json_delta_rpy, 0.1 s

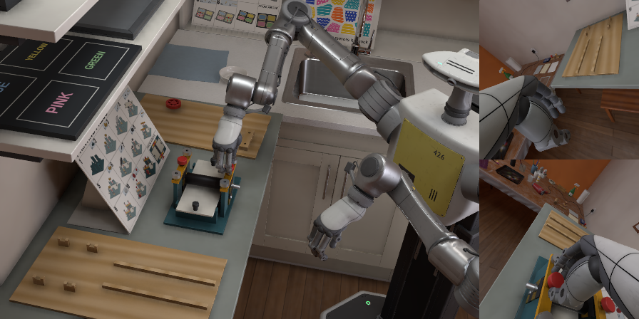R 536 -361 154, -1 -1 -100, 83 56 -1, 22, tips 15 30 134, 26 69 135, 6 67 134, -11 46 60. L 526 58 183, 0 -1 -100, -100 2 0, 30, tips 15 -28 134, 25 -74 135, 7 -73 135, -11 -74 131. Base. Camera 1345 787 1235, -48 -64 -60, -83 56 6

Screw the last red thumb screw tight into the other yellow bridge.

{"right": {"position": {"x": -0.1, "y": -0.6, "z": -0.2}, "rotation": {"roll": -0.1, "pitch": 0.1, "yaw": -8.5}, "grip": 0.06, "thumb": {"thumb_x": -0.1, "thumb_y": 1.7, "thumb_z": -0.9}}, "left": {"position": {"x": 0.0, "y": -0.6, "z": 0.0}}}
